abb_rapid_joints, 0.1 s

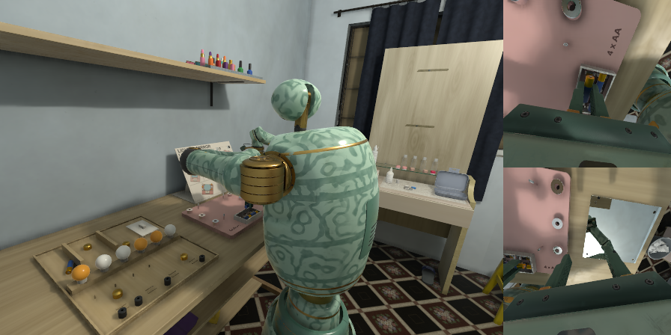R joints 75 60 -51 117 138 -140 85, 460 -308 144, 0 -1 -100, 34 -94 1, 61. L joints 100 -7 -97 96 118 -101 44, 364 -111 69, -1 0 -100, -100 2 1, 13. Torso joints 231. Base. Camera -171 701 500, 53 -81 -26, -83 -56 5
T_ROB_R: MoveAbsJ [74.9,59.9,-50.8,116.7,137.6,-140.3,85.2], vmax, fine, tool0;
T_ROB_R: g_MoveTo 61.0;
T_ROB_L: MoveAbsJ [100.0,-7.2,-96.8,96.1,118.3,-101.2,43.7], vmax, fine, tool0;
T_ROB_L: g_MoveTo 12.9;
Set_torso [231.0];
Set_base [0.0,0.0,0.0];

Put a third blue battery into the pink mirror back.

T_ROB_R: MoveAbsJ [74.8,59.9,-50.7,116.7,137.6,-140.3,85.1], vmax, fine, tool0;
T_ROB_L: MoveAbsJ [98.8,-7.5,-97.5,95.7,116.9,-100.6,43.1], vmax, fine, tool0;
T_ROB_L: g_MoveTo 0.0;
